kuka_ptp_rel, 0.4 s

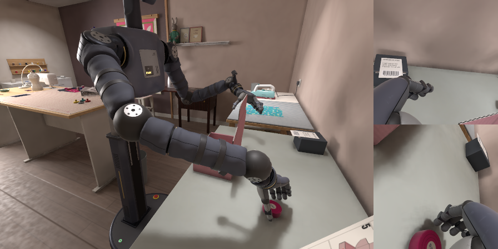R joints 55 28 -66 49 98 -45 -88, 674 -194 884, 33 -5 -94, 17 99 0, 78, tips 15 0 124, 21 93 125, 4 93 125, -13 93 121, -28 93 108. L joints 6 29 7 108 66 -65 28, 531 233 1061, 8 -78 -62, -99 -11 0, 96, tips 15 21 119, 21 -112 121, 4 -114 121, -12 -115 117, -28 -111 98. Torso joints 835. Base. Camera 602 -665 1316, -39 84 -37, 91 42 -1

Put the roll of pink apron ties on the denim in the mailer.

R: PTP_REL {A1 -0.42, A2 -0.94, A3 0.50, A4 -1.82, A5 0.40, A6 0.08, A7 -1.60}
R: GRIP(77.7)
L: PTP_REL {A1 0.07, A2 0.00, A3 -0.04, A4 -0.11, A5 0.01, A6 0.00, A7 -0.03}
